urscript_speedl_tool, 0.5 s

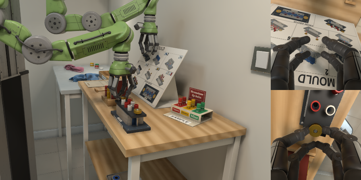R -52 271 890, 0 100 0, -76 0 -65, 19, tips 18 -18 145, 18 17 146, -18 4 145, -18 -6 145. L 70 112 1182, 0 100 0, -55 0 84, 23, tips 18 19 147, 18 -20 146, -18 -19 146, -18 19 146. Base. Camera 346, 1 26 96, 100 -4 0

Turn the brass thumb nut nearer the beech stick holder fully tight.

speedl(in_tool([0.002, -0.009, 0.001, -0.01, 0.01, 0.56]), a=5) # right
rq_move(246) # right
set_thumb([0.000, 0.000, 0.000]) # right
set_index([0.000, 0.000, 0.000]) # right
set_middle([0.000, 0.000, 0.000]) # right
set_ring([0.000, 0.000, 0.000]) # right
speedl(in_tool([0.000, 0.000, 0.000, 0.00, 0.00, 0.00]), a=5) # left
rq_move(209) # left
set_thumb([0.000, 0.000, 0.000]) # left
set_index([0.000, 0.000, 0.000]) # left
set_middle([0.000, 0.000, 0.000]) # left
set_ring([0.000, 0.000, 0.000]) # left
set_base([0.000, 0.000, 0.000])
